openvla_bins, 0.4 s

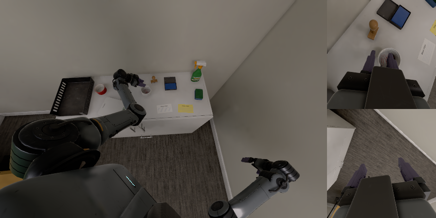R 563 365 699, 0 38 92, 75 61 -25, 94. L -173 -215 918, 60 8 79, 43 81 -40, 36. Camera 858, 0 -38 -92

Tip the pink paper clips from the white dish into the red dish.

128 128 128 128 128 128 255 134 139 159 128 128 128 98
